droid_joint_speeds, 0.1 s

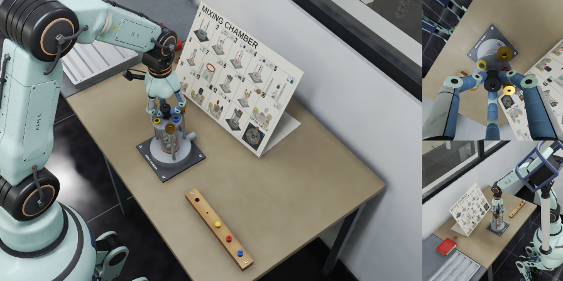R joints -15 10 117 -4 44 4, 375 104 206, -1 0 -100, 97 24 -1, 23, tips 0 -19 146, 17 10 146, -17 10 146. Torso joints 219. Base. Camera -9 -684 1235, 33 49 -81, 82 -57 -1

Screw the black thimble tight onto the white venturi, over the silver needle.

[-0.04, -0.02, 0.03, -0.10, -0.05, 2.04, 0.94, 0.000, 0.000, 0.000, 0.000, 0.000, 0.000, 0.000, 0.000, 0.000, 0.000, 0.000, 0.000, 0.00]
